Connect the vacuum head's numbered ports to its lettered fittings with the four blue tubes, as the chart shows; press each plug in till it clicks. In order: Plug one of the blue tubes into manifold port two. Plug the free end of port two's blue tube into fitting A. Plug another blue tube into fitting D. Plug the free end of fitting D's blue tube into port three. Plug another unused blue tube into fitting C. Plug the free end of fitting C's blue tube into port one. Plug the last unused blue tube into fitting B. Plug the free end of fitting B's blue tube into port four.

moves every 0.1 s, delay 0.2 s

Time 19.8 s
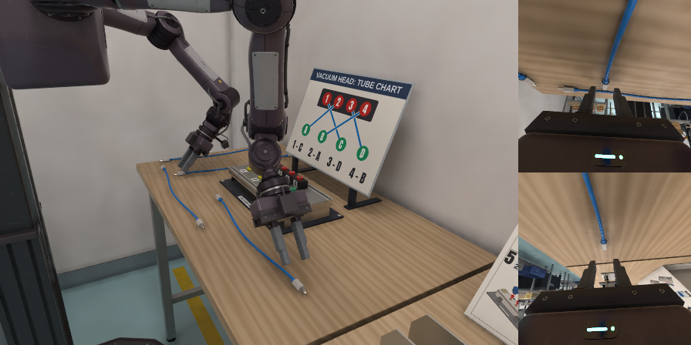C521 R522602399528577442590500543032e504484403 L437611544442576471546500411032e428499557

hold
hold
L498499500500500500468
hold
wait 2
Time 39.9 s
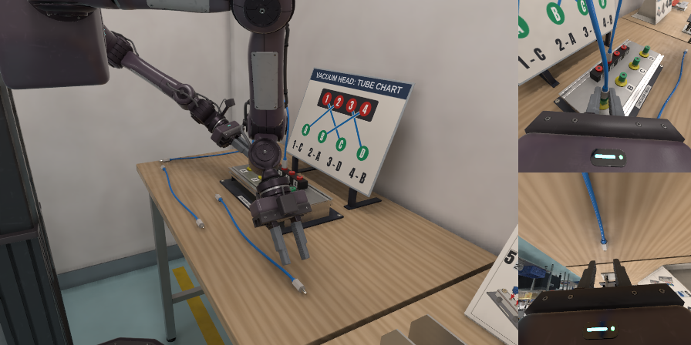C521 R522602399528577442590500543032e504484403 L499590523574554460453500412014e384515570

L498511500
L498511500
hold
hold
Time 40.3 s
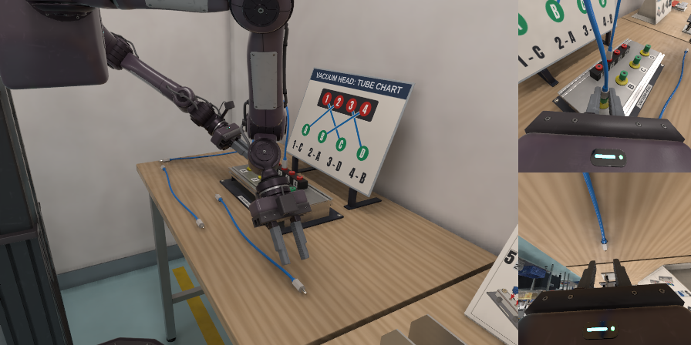C521 R522602399528577442590500543032e504484403 L499592523575553460453500412014e384516569

L498504500
L498501500
L498499500
L498497500
hold
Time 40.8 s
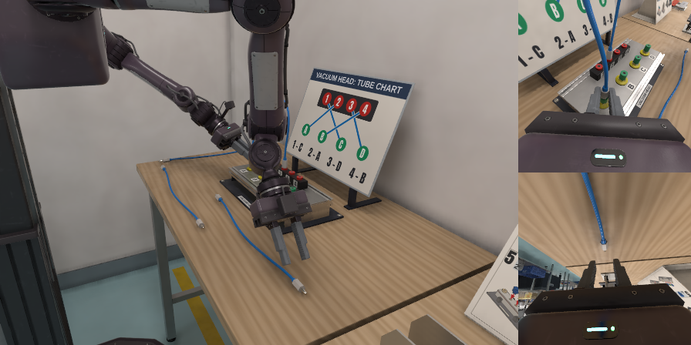C521 R522602399527577442590500543032e504484403 L499592523574554460453500412014e384516570

hold
L498497500500500500514
L498497500500500500513
hold
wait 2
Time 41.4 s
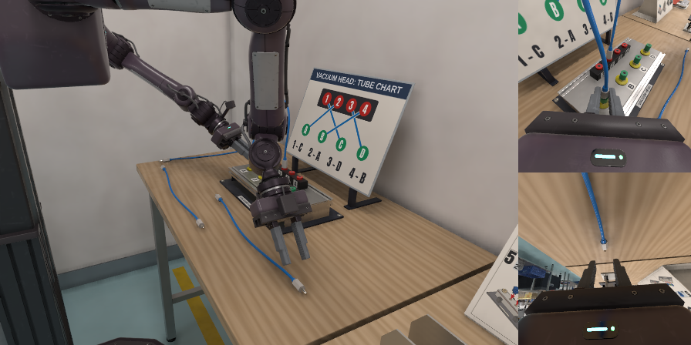C521 R522602399528577442590500543032e504484403 L499592523574555461453500412014e384516570

L499499500
hold
hold
hold
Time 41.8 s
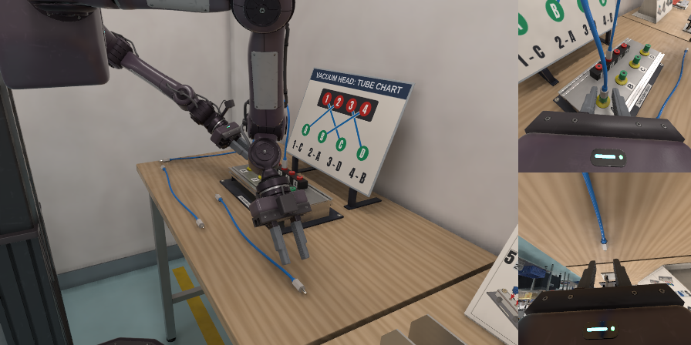C521 R522602399528577442590500543032e504484403 L499591524574555461453500412027e384516570

hold
hold
hold
hold
L500500499
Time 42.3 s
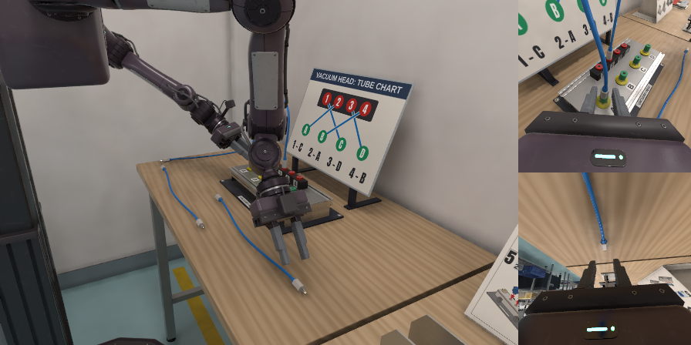C521 R522602399528577442590500543032e504484403 L499591524574555461453500412027e384516570

hold
hold
hold
R500507498500499500500e499510498 L493495503501500501500
R501515497e498518495 L485490506502500503500e493486508
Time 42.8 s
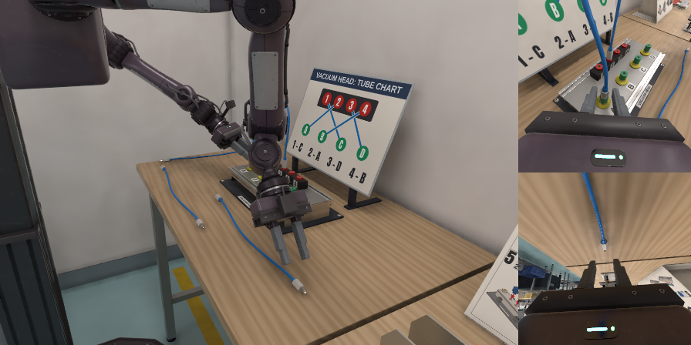C521 R522602399528577442590500543032e504484403 L499592523574555461453500412027e384516570

R501520496500499499500e497522495 L473486509505501508500
R502521496e496522495 L462485508508502514500
R502518495501499500500e496519495 L461492499512501520500
R501513496501499500468e497513498 L465501489514502524505
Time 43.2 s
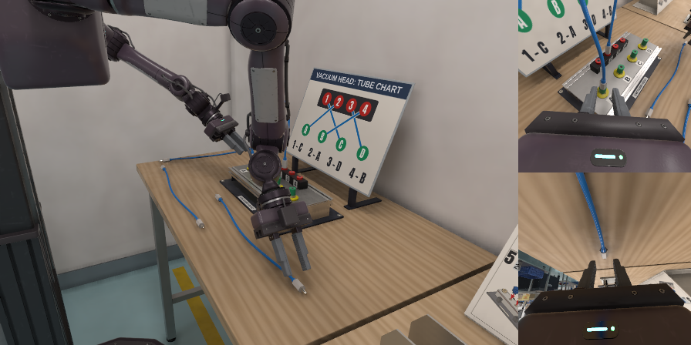C521 R523609398529576442590500544032e503491401 L491587526568563463452500412027e380510573

R500508497e498509500 L469506484515502526500
L471507483516502526500
R500500499500500500500 L470506483516502526500
L470505484515502526500
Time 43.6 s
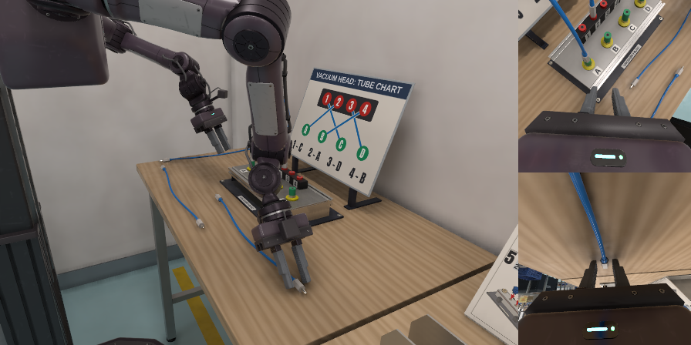C521 R523614397529577443589500545021e502496400 L476588522540589478450501413032e384504575

L471503484515502525500e565496476
L473502486514502523500e564487473
L480501491511501517500e549485476
R499499500 L486500494507501511500e532488482
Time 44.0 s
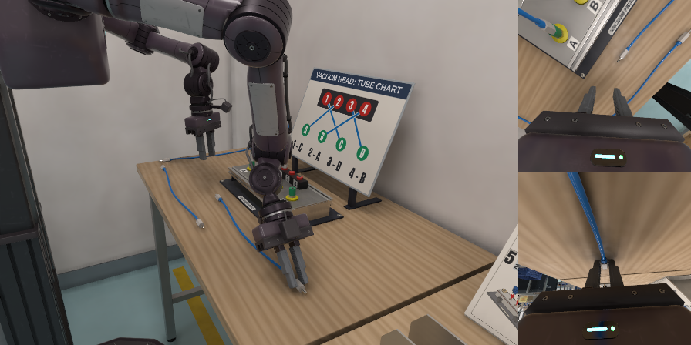C521 R523614397529577443589500545015e502497399 L462590514500600500447500415032e414503566

L492499497504500506500e517493490
hold
hold
hold
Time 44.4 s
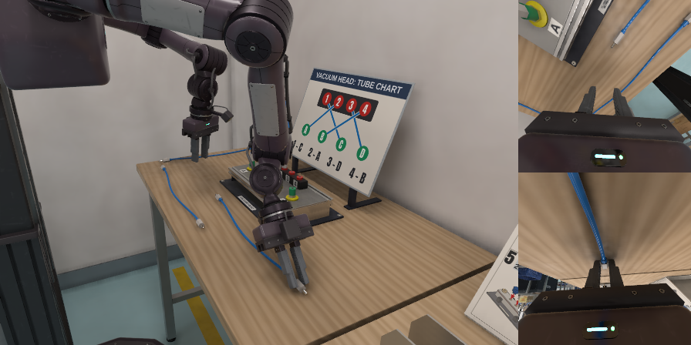C521 R524614397529577443589500545015e502496399 L459590513489599507447500415032e422499562

hold
R498491500502500501500e500495489
R498481501505500503500e499488472
R500469509512500506500e495478453
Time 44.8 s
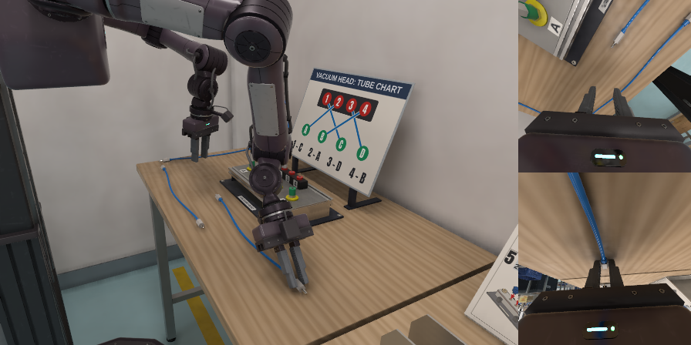C521 R523614397529577443589500545015e502497399 L459590513489599507447500415032e423499562

R502461520519499510500
R503464533523499513500
R503471544526498514500
R504476550527498515500
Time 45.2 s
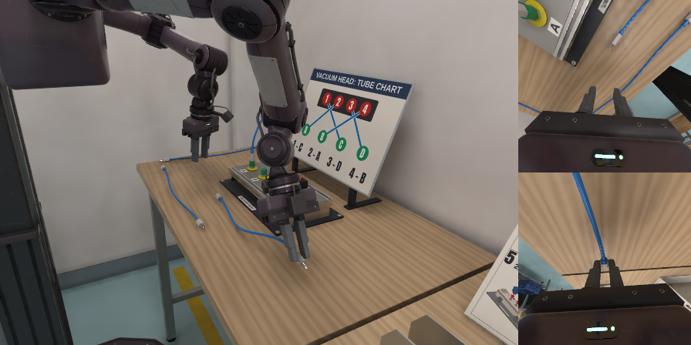C521 R524600403519590461589501546015e500487381 L459590512489599507447500415032e423499561

R504477552528498515500
R504479552528499515500 L499500501
R504481551528499515500
R503483551528498515500
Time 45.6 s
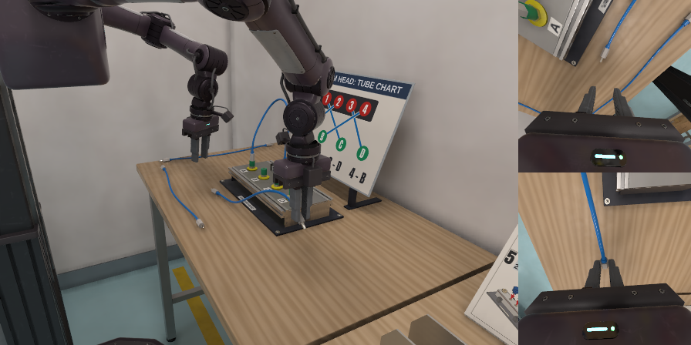C521 R526590425498600501587501549015e496481370 L459590513489599507447500415032e423499561

R503484552528498515500e508508515
R503486553528499515500
R503489553527499515500
R499497549523499513500
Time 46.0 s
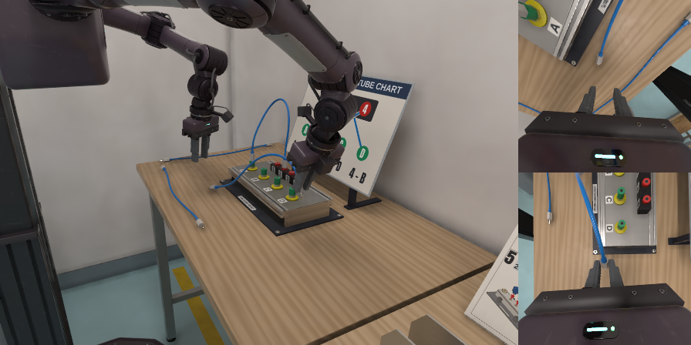C521 R528582450472585545586501552015e497485373 L459590513489599507447500415032e423499561

R495504543518499510500
R492510531511500505500
R491512518
R493508507
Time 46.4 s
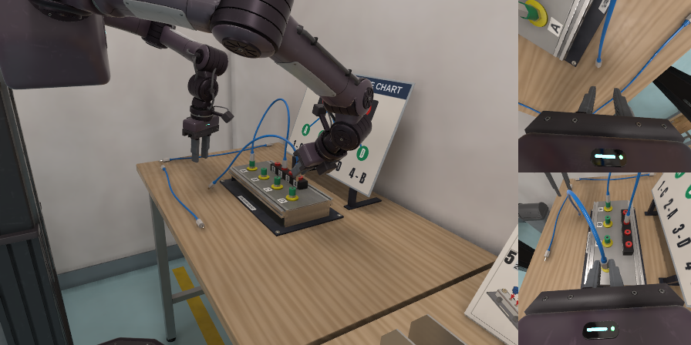C521 R528582467460565564585500553015e499492382 L459590513489599507447500415032e423499561

hold
hold
hold
hold
